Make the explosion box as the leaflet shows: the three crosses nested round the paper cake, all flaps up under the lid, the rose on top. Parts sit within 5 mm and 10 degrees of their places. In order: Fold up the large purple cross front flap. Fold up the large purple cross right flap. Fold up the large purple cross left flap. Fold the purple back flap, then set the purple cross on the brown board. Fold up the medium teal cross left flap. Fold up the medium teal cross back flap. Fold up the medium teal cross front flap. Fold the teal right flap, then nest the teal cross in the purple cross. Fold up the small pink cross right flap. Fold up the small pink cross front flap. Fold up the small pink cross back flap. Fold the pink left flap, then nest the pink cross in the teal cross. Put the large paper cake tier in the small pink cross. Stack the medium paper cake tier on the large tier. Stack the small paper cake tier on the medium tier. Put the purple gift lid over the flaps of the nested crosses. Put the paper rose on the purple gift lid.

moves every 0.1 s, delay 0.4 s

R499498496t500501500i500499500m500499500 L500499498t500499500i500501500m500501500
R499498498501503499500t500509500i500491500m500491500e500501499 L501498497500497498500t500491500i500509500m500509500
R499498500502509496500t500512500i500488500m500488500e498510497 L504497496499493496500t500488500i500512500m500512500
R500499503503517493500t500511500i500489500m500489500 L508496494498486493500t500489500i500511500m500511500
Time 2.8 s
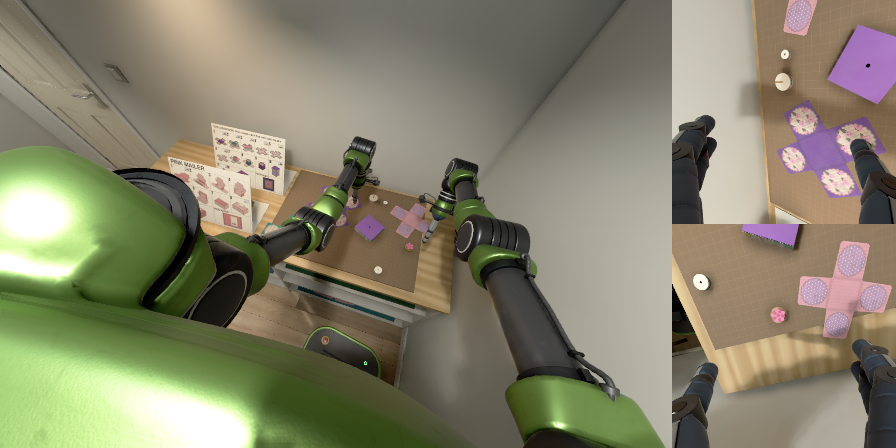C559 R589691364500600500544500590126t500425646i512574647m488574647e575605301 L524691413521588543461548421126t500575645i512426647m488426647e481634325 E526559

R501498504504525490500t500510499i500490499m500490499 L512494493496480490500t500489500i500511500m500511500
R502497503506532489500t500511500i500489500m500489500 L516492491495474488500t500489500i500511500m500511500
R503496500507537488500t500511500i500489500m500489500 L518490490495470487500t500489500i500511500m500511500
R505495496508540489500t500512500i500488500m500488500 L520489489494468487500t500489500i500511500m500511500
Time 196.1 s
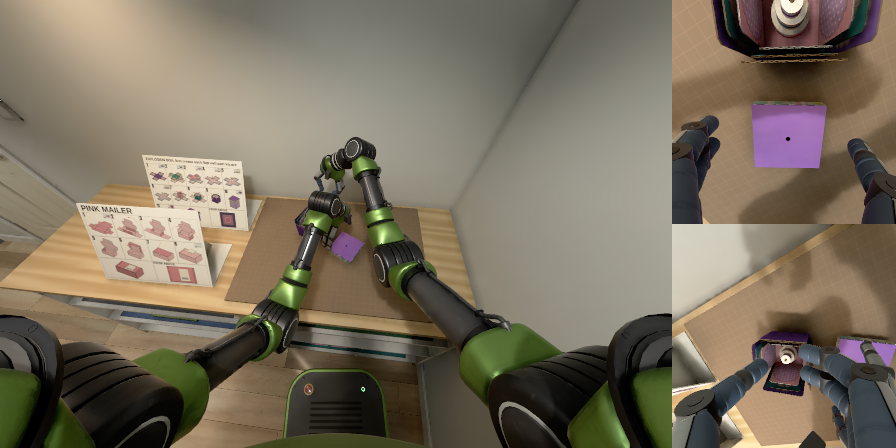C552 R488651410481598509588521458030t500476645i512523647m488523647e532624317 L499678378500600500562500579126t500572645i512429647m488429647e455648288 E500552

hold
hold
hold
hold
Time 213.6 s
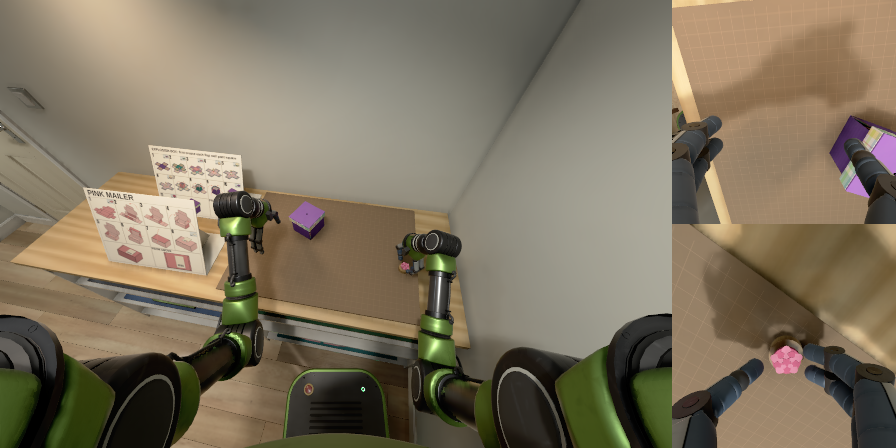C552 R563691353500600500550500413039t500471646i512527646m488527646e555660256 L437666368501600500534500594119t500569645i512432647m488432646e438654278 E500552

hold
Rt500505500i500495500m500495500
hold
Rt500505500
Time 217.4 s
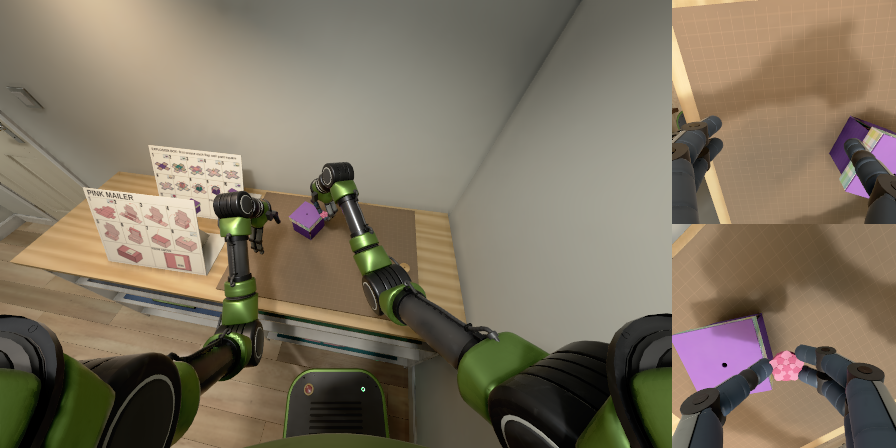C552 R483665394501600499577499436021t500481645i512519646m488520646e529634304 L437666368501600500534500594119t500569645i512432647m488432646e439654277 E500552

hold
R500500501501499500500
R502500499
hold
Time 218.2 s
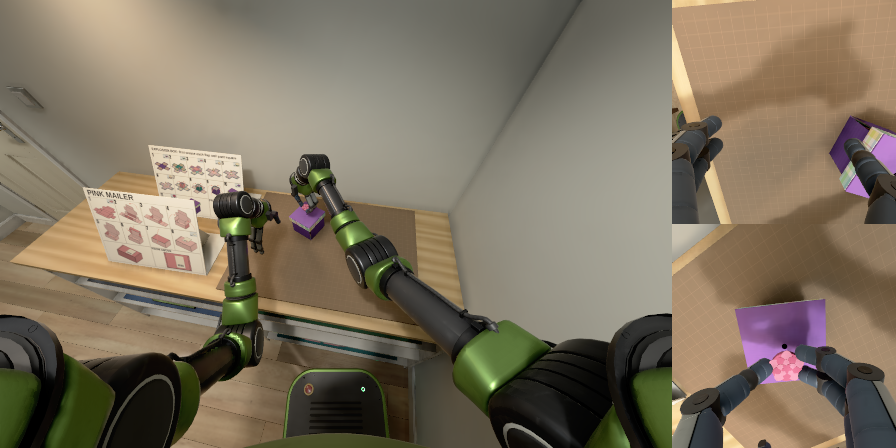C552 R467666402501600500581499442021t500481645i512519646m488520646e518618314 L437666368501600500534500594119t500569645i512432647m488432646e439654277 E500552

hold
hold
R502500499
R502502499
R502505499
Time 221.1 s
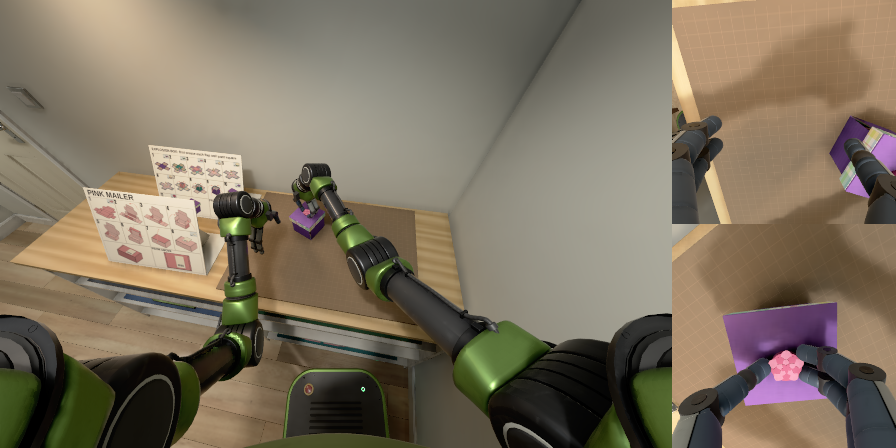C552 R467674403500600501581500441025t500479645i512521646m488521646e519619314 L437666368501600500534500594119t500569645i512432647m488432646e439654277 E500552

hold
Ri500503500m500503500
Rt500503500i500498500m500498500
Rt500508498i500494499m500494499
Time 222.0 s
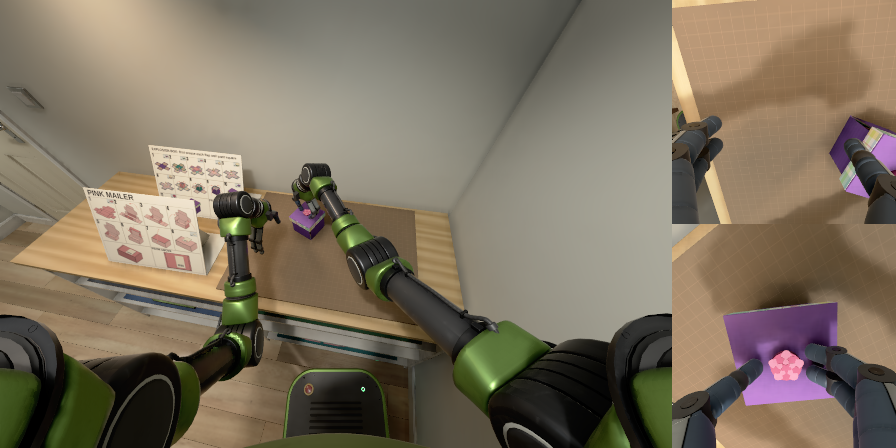C552 R467674403500600501581500441037t500473645i512527646m488527646e519619314 L437666368501600500534500594119t500569645i512432647m488432646e439654277 E500552

R505474497
R514474491
R526479484m500499499
R538483477
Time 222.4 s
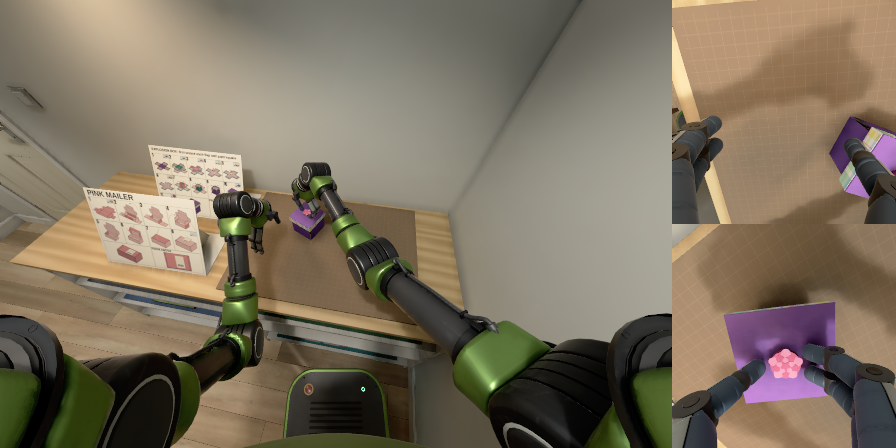C552 R467672403500600500581500441038t500472645i512527646m488528646e519619314 L437666368501600500534500594119t500569645i512432647m488432646e439654277 E500552

R548486472
R555488468
R557491466
R557493467
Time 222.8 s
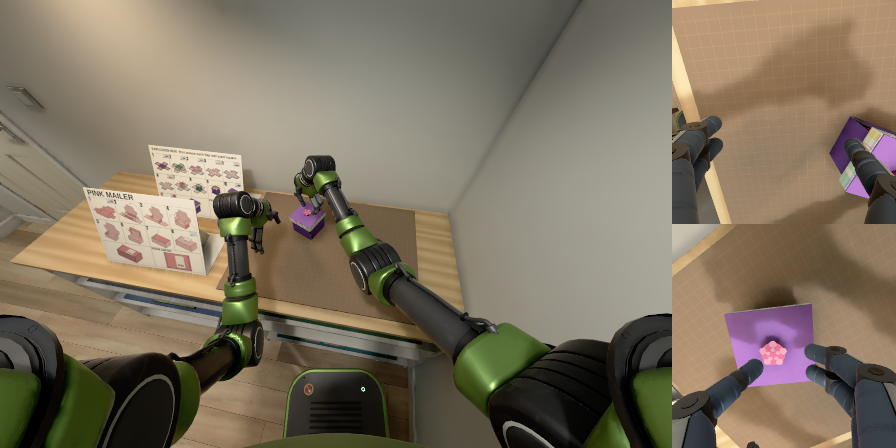C552 R472664400500600501581500441040t500471645i512528647m488528647e521623312 L437666368501600500534500594119t500569645i512432647m488432646e439654277 E500552

R552495470
R542496475
R531497481
R518498489
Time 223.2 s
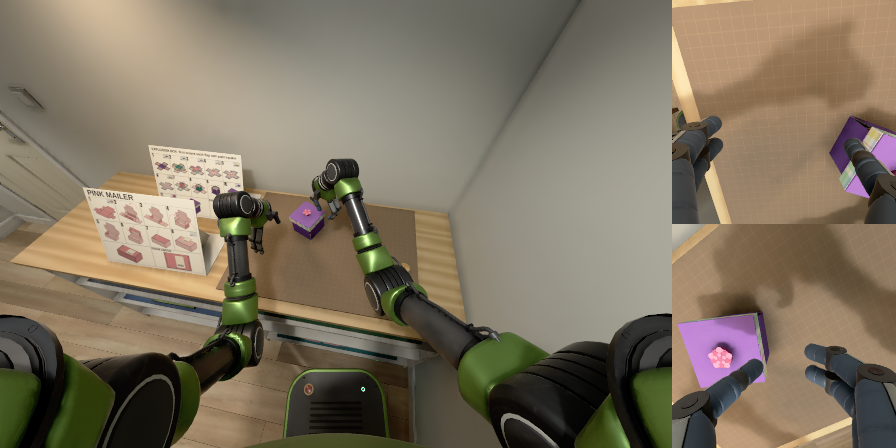C552 R490661390500600501581501441040t500471645i512528647m488528646e530635304 L437666368501600500534500594119t500569645i512432647m488432646e439654277 E500552

hold
hold
hold
hold
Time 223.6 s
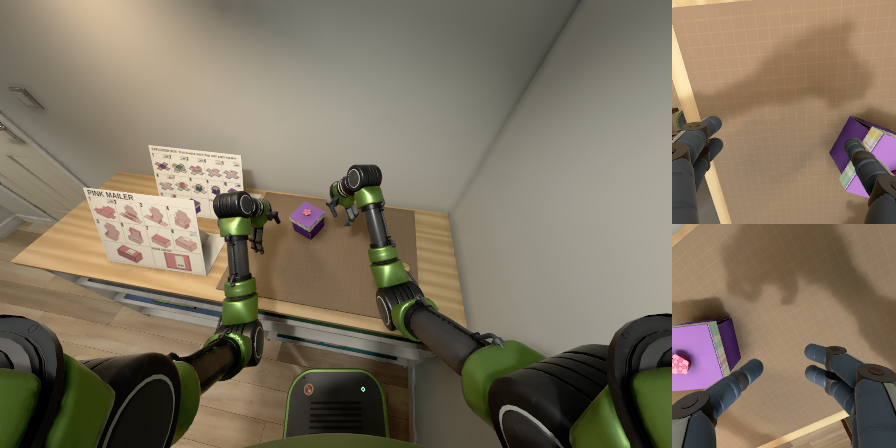C552 R503659382500600501581501441040t500471645i512528647m488528646e537642297 L437666368501600500534500594119t500569645i512432647m488432646e438654277 E500552

hold
hold
hold
hold
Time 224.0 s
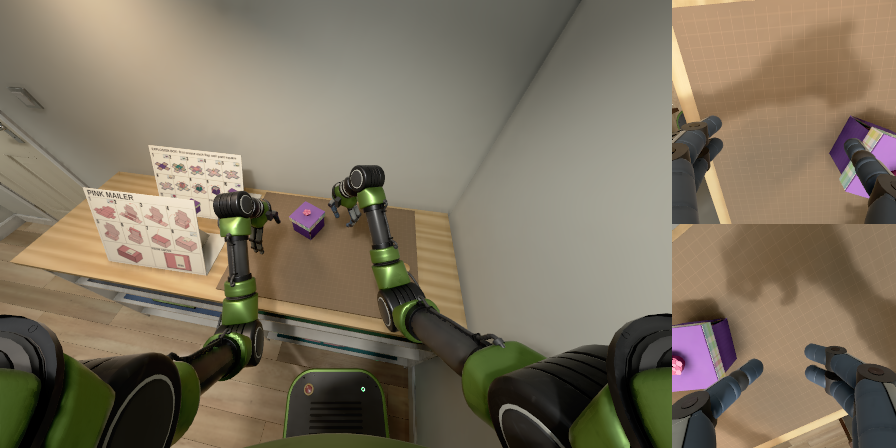C552 R504659382500600501581500441040t500471645i512528647m488528646e538643296 L437666368501600500534500594119t500569645i512432647m488432646e439654277 E500552

hold
hold
hold
hold
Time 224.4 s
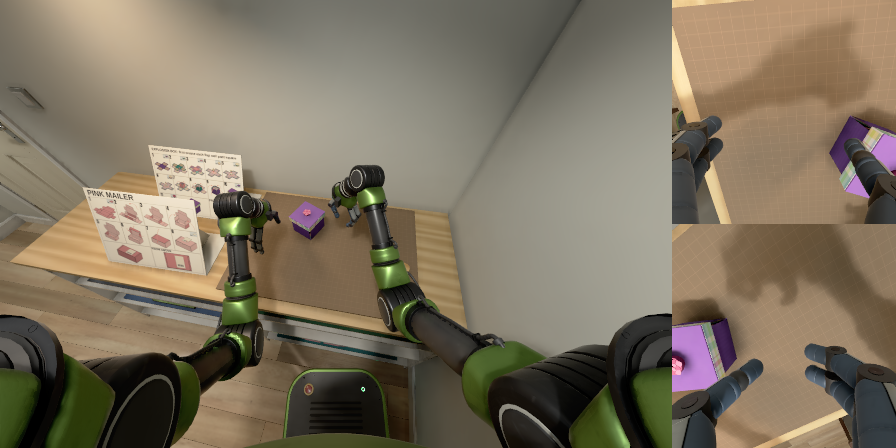C552 R504659382500600501581500441040t500471645i512528647m488528646e538643297 L437666368501600500534500594119t500569645i512432647m488432646e439654277 E500552

done
